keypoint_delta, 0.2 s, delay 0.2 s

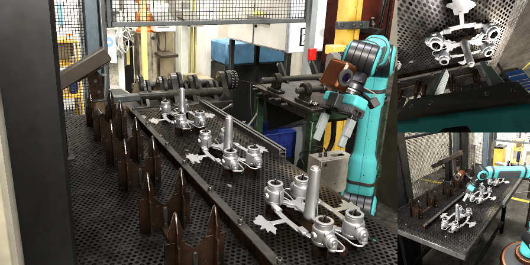R 342 367 1063, -35 89 -28, 47 -9 -88, 75. Camera 1480, 0 31 95, 100 -1 0

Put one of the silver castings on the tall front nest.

R492538503468476447515488482
